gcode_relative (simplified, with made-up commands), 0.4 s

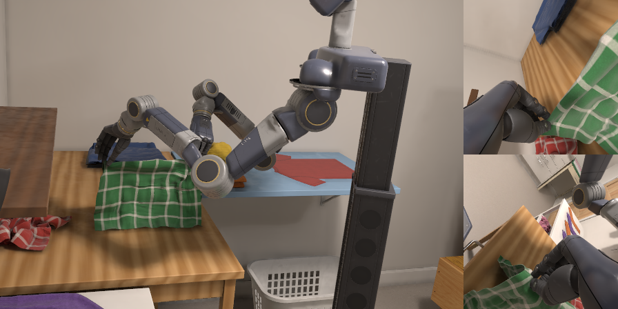R 423 -35 1020, 23 12 -96, -46 89 0, 0, tips 16 35 124, 21 46 124, 2 46 125, -12 46 122, -28 49 110. L 665 92 1022, 39 18 -90, -48 87 -4, 0, tips 17 -41 125, 23 -54 127, 3 -49 125, -12 -47 122, -28 -49 109. Base. Camera 66 1504 1493, 15 -95 -27, -98 -18 9

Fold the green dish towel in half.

T1 G91 G1 X-11.9 Y22.7 Z34.1 A1.3 B-2.2 C0.0 S0.0
T2 G91 G1 X-12.2 Y22.1 Z33.6 A1.1 B-2.0 C0.4 S0.0
